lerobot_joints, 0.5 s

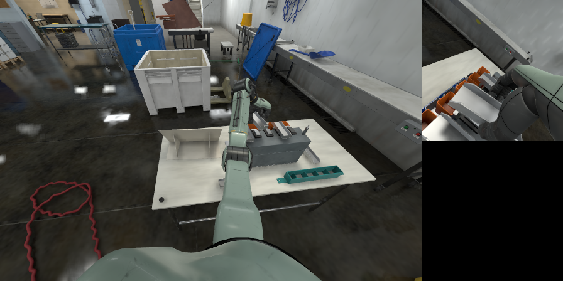R joints -27 61 60 -37 -97 52, 820 242 371, 8 -4 -100, 80 -60 9, 51, tips 20 19 149, 30 89 150, 8 89 150, -14 51 67. Torso joints 659. Base. Head 37 45. Camera 96 49 881, 57 42 -71, 60 -80 0
{"j1.pos": -26.8, "j2.pos": 60.9, "j3.pos": 59.6, "j4.pos": -36.8, "j5.pos": -96.7, "j6.pos": 51.6, "grip.pos": 44, "thumb_x.pos": 19.5, "thumb_y.pos": 19.3, "thumb_z.pos": 148.7, "index_x.pos": 30.3, "index_y.pos": 89.3, "index_z.pos": 150.2, "middle_x.pos": 8.1, "middle_y.pos": 89.4, "middle_z.pos": 149.9, "ring_x.pos": -13.7, "ring_y.pos": 51.2, "ring_z.pos": 67.1, "t1.pos": 658.5, "forward.pos": 0.0, "left.pos": 0.0, "turn_left.pos": 0.0, "pan.pos": 36.6, "tilt.pos": 45.1}

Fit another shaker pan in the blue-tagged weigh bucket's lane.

{"j1.pos": -25.9, "j2.pos": 62.2, "j3.pos": 44.8, "j4.pos": -39.9, "j5.pos": -90.5, "j6.pos": 65.3, "grip.pos": 31, "thumb_x.pos": 20.5, "thumb_y.pos": 38.2, "thumb_z.pos": 145.9, "index_x.pos": 29.4, "index_y.pos": 80.2, "index_z.pos": 148.8, "middle_x.pos": 7.9, "middle_y.pos": 79.5, "middle_z.pos": 147.5, "ring_x.pos": -13.7, "ring_y.pos": 51.3, "ring_z.pos": 67.0, "t1.pos": 658.7, "forward.pos": -0.1, "left.pos": 0.0, "turn_left.pos": 0.0, "pan.pos": 36.6, "tilt.pos": 45.1}
